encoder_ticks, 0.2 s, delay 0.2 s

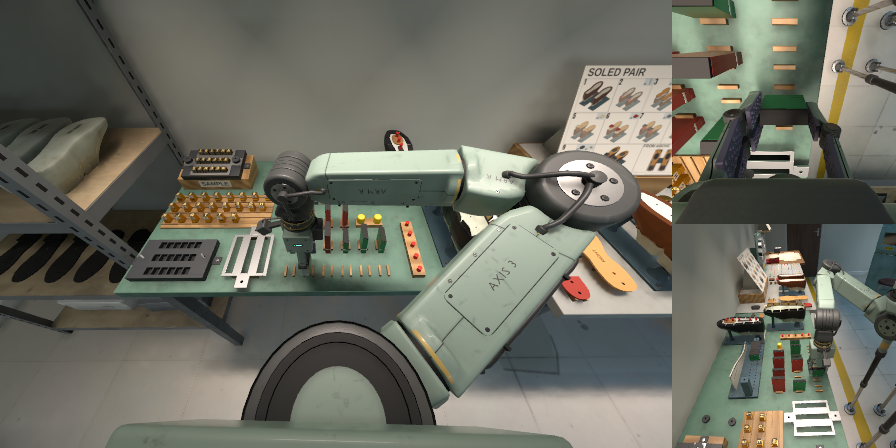R joints 58 107 -80 141 -72 83 -8, 516 81 67, 0 0 -100, -100 -3 0, 49. Torso joints 618. Base. Head 1 50. Camera 233 2 543, 64 1 -77, 2 -100 0
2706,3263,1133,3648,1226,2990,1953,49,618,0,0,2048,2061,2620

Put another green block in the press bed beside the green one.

2716,3291,1224,3524,1317,3076,1849,45,618,0,0,2048,2061,2620
